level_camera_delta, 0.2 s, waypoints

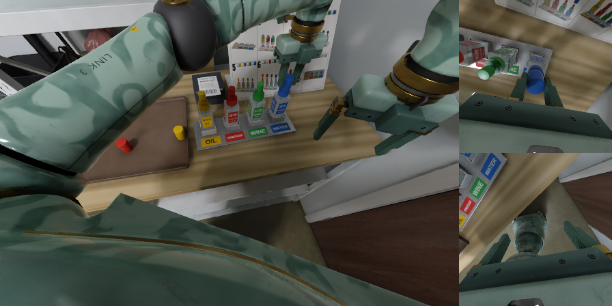R 244 256 178, 0 100 -1, 95 0 -31, 110. L 177 296 426, 1 100 0, 97 -1 23, 32. Base. Head 18 60. Camera 458, 0 86 50, 100 0 0

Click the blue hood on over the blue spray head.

R500501501500500500500 L500510500499500500468 B500500500
